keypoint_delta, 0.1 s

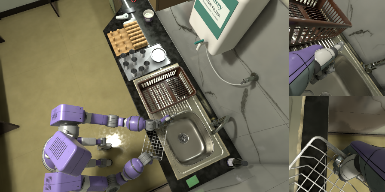R 25 1428 60, 20 75 64, -5 66 -75, 0, tips 17 51 119, 22 64 124, 4 55 126, -12 61 122. L 214 1359 279, 86 36 -36, -25 -32 -92, 0, tips 68 -93 80, 22 -39 60, 5 -38 52, -12 -36 49. Base. Camera 2293, -2 94 35, 100 2 0

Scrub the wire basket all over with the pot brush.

R501499503499500500499500500t502511495i498482493m501489495r501496499 L501500504502501501501501501t496498500i500497497m500496501r500498498 B500500500
